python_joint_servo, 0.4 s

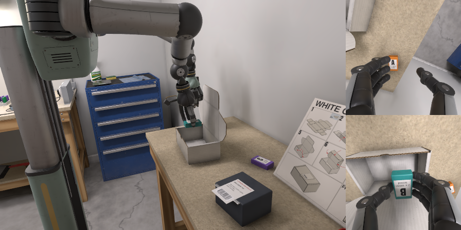R joints 85 4 -110 91 -69 -15 86, 490 37 989, 17 0 -99, -1 100 0, 36, tips 0 -28 145, 23 25 146, 0 25 147, -23 25 147. L joints 93 40 -117 92 -64 -2 78, 561 270 1005, 6 3 -100, -44 90 0, 58, tips 0 39 145, 23 -37 147, 0 -37 147, -23 -37 147. Torso joints 921. Base. Camera 252 -929 1367, 15 93 -33, 98 -18 -7
right.servo_j([1.488, 0.069, -1.917, 1.592, -1.209, -0.264, 1.505])
right.gripper.move(0.036)
right.move_thumb(0.000, -0.028, 0.145)
right.move_index(0.023, 0.025, 0.146)
right.move_middle(0.000, 0.025, 0.147)
right.move_ring(-0.023, 0.025, 0.147)
left.servo_j([1.629, 0.692, -2.049, 1.600, -1.115, -0.034, 1.362])
left.gripper.move(0.058)
left.move_thumb(0.000, 0.039, 0.145)
left.move_index(0.023, -0.037, 0.147)
left.move_middle(0.000, -0.037, 0.147)
left.move_ring(-0.023, -0.037, 0.147)
torso.move(0.921)
base.move(0.000, 0.000, 0.000)

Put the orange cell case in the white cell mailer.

right.servo_j([1.488, 0.069, -1.917, 1.593, -1.208, -0.268, 1.505])
right.gripper.move(0.021)
right.move_thumb(0.000, 0.003, 0.132)
right.move_index(0.023, 0.008, 0.140)
right.move_middle(0.000, 0.006, 0.141)
right.move_ring(-0.023, 0.005, 0.141)
left.servo_j([1.526, 0.532, -2.041, 1.272, -1.046, -0.002, 1.288])
left.move_thumb(0.000, 0.038, 0.145)
left.move_index(0.023, -0.036, 0.147)
left.move_middle(0.000, -0.038, 0.147)
left.move_ring(-0.023, -0.038, 0.147)
base.move(0.000, 0.000, 0.001)
